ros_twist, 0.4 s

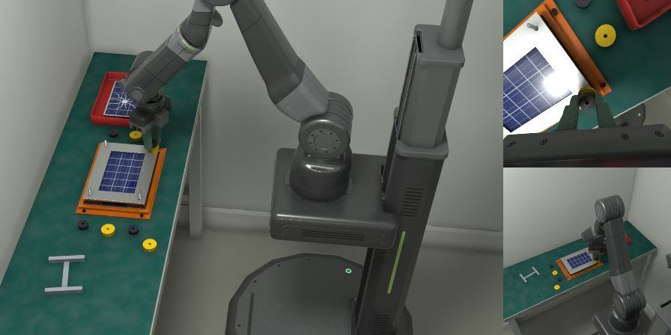R 489 -102 57, 0 0 -100, -49 -87 0, 24. Base. Camera 167 1401 1376, 3 -74 -68, -100 -8 4

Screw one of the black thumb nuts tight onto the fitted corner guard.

twist: {linear: {x: 0.000, y: 0.001, z: 0.000}, angular: {x: 0.00, y: 0.00, z: -2.25}}
gripper: {position: 0.018}
cmd_vel: {linear: {x: 0.000, y: 0.000}, angular: {z: 0.000}}
